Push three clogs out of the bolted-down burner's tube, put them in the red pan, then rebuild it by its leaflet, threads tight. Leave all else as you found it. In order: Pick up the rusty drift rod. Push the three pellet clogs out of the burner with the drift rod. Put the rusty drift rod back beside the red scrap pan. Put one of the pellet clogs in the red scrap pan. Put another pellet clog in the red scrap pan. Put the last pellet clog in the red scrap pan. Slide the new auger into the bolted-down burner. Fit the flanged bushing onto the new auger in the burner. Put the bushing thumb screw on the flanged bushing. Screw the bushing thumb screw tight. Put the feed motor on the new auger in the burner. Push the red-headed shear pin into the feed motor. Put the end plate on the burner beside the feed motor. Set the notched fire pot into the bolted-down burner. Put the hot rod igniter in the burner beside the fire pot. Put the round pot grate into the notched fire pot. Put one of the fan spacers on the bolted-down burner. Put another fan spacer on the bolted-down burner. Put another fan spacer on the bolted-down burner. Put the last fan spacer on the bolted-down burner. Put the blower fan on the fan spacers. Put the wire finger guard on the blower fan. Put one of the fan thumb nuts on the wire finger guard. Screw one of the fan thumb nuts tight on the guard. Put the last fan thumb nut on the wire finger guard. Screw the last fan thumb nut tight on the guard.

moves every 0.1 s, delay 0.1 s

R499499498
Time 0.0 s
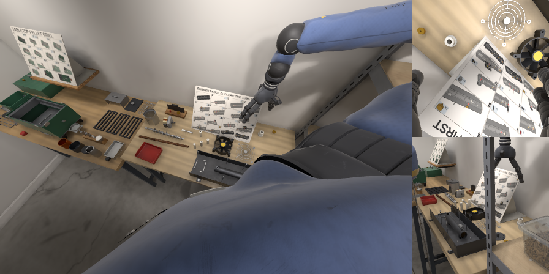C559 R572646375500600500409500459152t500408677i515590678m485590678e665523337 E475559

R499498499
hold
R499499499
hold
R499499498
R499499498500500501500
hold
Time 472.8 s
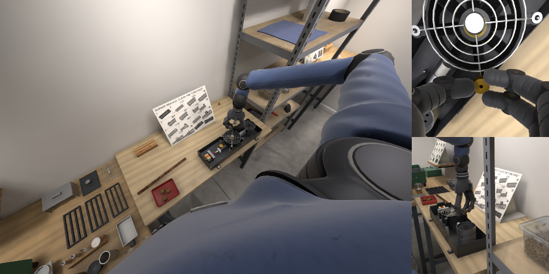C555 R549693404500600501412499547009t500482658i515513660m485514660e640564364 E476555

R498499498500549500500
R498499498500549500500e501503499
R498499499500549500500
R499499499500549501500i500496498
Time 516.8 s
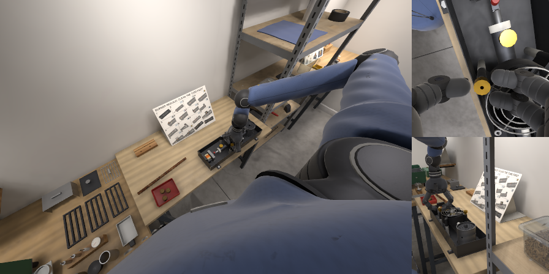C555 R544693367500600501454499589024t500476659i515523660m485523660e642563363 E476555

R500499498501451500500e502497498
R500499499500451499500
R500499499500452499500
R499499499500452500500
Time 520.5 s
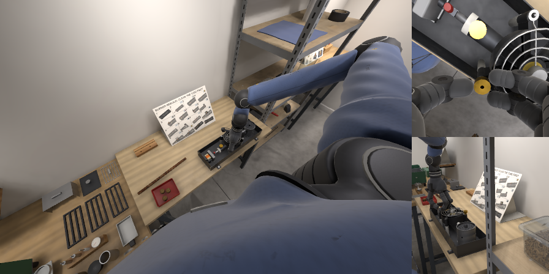C555 R544693367500600500536500593015t500481659i515518660m485518660e639556367 E476555

Rt500498500i500495500m500495500
Ri500495500m500495500
Ri500500499m500499500
Rt500504498i500497498m500499499
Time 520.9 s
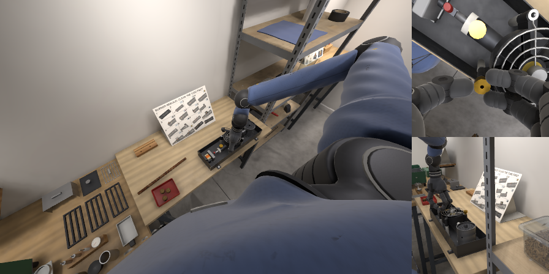C555 R544693367500600500536500593013t500480659i515515661m485515660e639556367 E476555

Rt500508496i500495497m500496497
Rt500509496i500494497m500495497
R499498499501510500500i500493497
R499498499501530500500t500505498m500495498
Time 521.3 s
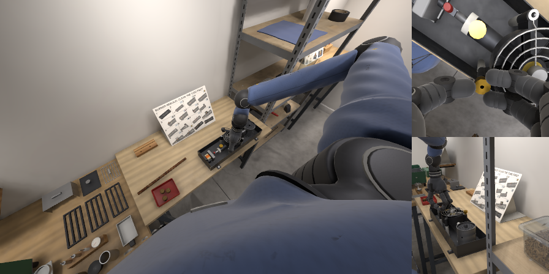C555 R544693367500600501541499591009t500483658i515515660m485515660e639557367 E476555

R499498499500544500500e503501498
R500498499500548500500t500506497m500494497
R500498499500548500500t500507497i500492496m500493497
R500499499500549500500t500508496e503503497
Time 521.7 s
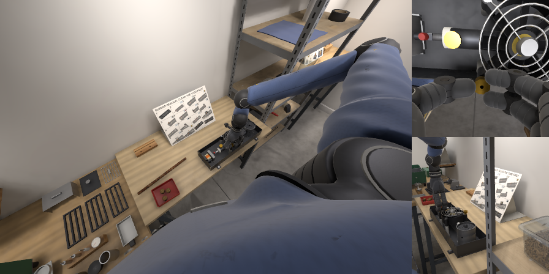C555 R543693367500600501589500545009t500483658i515515660m485514660e639558366 E476555

R500499498500549500500i500491496m500492497
R500499498500549500500
R500499498500549501500e503501496
R500499498500549501500
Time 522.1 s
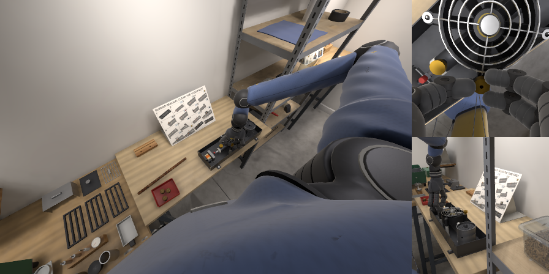C555 R544693368500600501597500474009t500482658i515514661m485514660e639558366 E476555

R499499498500549500500
R499499498500549500500
R499499498501548500500e505503497
R500499498501548500500
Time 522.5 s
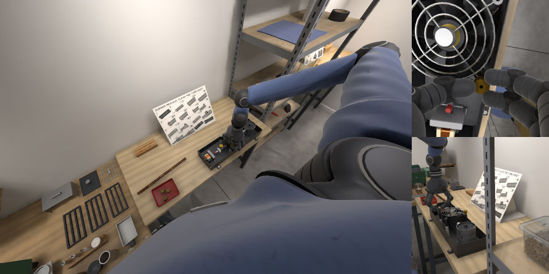C555 R544693368500600501555501416009t500482658i515514661m485514660e640559365 E476555

R499499498500549500500e504500498
R499499498500549501500
R499499498500549501500
R499499497500549500500e503504497
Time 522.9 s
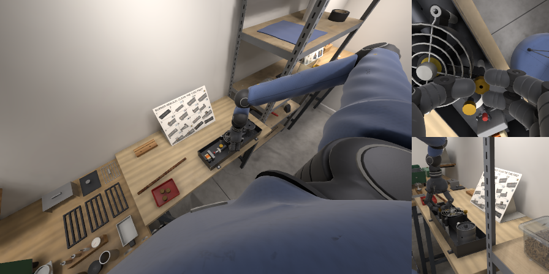C555 R544693368500600501485501401009t500482658i515514661m485513660e641561364 E476555

R499499498500549500500
R499499498501549500500e503500498
R499499498501548500500
R499499498500548500500
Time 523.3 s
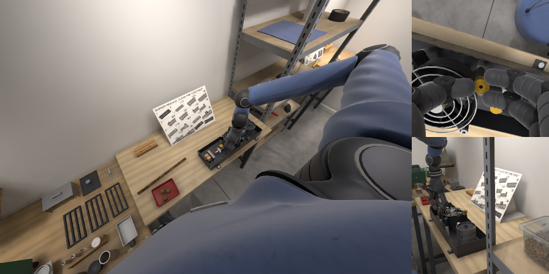C555 R544693368500600501423501436009t500482658i515514661m485513660e641561364 E476555

R499499498500549500500
R499499498500549500500e503501498
R499499498500549500500
R499499498500548500500
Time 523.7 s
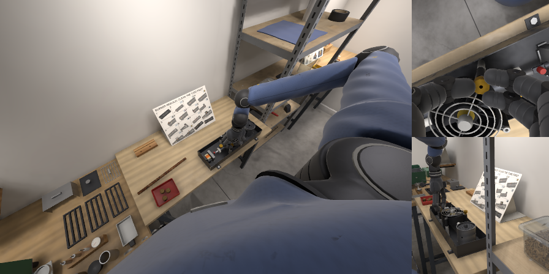C555 R544693368500600501400500504009t500482658i515514661m485513660e641562364 E476555

R499499498501549500500e504502497
R499500498501549500500
R499500498500548500500
R499499498500549501500e504502496
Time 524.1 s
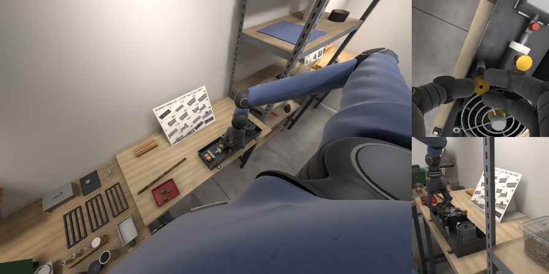C555 R544693368500600501427499569009t500482658i515514661m485514660e642564364 E476555

R499500498500549500500
R499500498500549500500
R499500498500541500500e503501498
R499500498500522500500i500492494m500493496
